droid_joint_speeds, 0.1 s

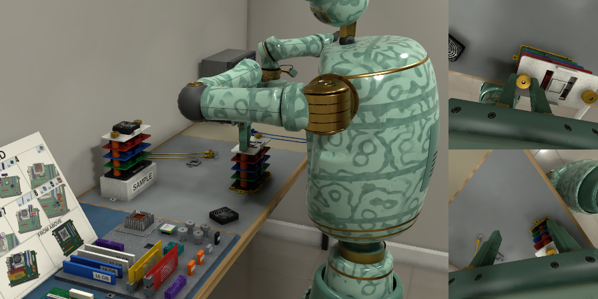R joints 102 73 -91 132 128 -111 34, 368 -296 174, -1 1 -100, -88 48 1, 79. L joints 94 1 -89 101 122 -112 -42, 370 -71 143, 0 0 -100, 4 -100 0, 23. Torso joints 292. Base. Camera -159 1404 698, 35 -87 -34, -93 -38 1

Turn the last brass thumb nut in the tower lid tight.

[0.00, 0.00, 0.00, -0.01, 0.00, 0.00, -0.01, 0.28, -0.26, -0.03, 0.23, 0.01, 0.02, -0.42, -1.79, 0.83, 0.000, 0.000, 0.000, 0.00]
